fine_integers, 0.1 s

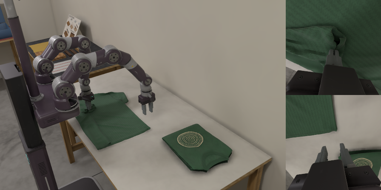R 523 -261 159, 0 0 -100, 100 0 0, 37. L 306 207 34, -1 0 -100, 43 -90 -1, 2. Base. Camera -257 -1529 1137, 44 74 -50, 84 -54 -6
52277,-26099,15898,22180,22183,34,3749,30563,20742,3429,-30587,-6940,127,241,0,0,0

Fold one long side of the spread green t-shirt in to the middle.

52274,-26107,15900,22186,22190,32,3749,31501,20349,4248,-30401,-7885,136,0,-11,-4,0
